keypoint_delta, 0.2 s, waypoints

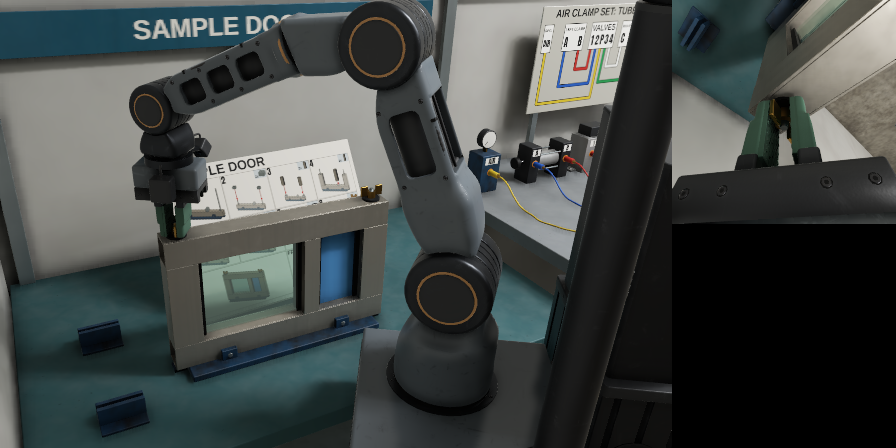R -235 423 844, 0 100 0, 100 0 -9, 15. Base. Camera 1453, 1 44 90, 100 -3 0

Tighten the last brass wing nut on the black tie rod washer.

R500499500478500503522500497 B500500500
